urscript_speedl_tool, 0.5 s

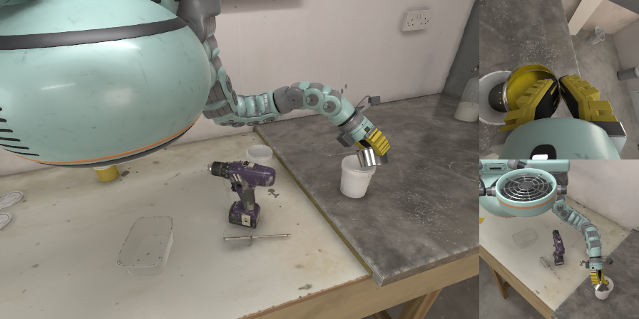R 361 376 611, 70 65 -30, 16 -54 -83, 1. Camera 575, -3 54 84, 100 5 0

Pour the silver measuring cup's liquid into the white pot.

speedl(in_tool([0.014, -0.019, -0.015, -0.37, -0.01, -0.32]), a=5)
rq_move(254)
